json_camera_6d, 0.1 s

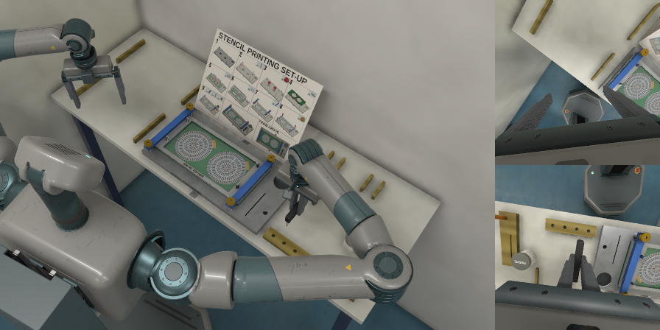R 142 124 1396, 0 57 82, -78 -51 35, 15. L -455 -198 1502, 0 56 83, 99 -11 8, 128. Base. Camera 1339, 0 -56 -83
{"right": {"position": [0.142, 0.124, 1.396], "rotation": [-0.620, 0.646, -0.446, -0.785, -0.510, 0.352], "gripper": 0.015}, "left": {"position": [-0.455, -0.198, 1.502], "rotation": [-0.132, -0.818, 0.559, 0.991, -0.107, 0.077], "gripper": 0.128}, "base": [0.000, 0.000, 0.000]}

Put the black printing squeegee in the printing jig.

{"right": {"position": [0.075, 0.098, 1.427], "rotation": [-0.619, 0.645, -0.448, -0.785, -0.515, 0.345], "gripper": 0.009}, "left": {"position": [-0.455, -0.198, 1.502], "rotation": [-0.132, -0.818, 0.560, 0.991, -0.107, 0.076], "gripper": 0.128}, "base": [0.000, 0.000, 0.000]}
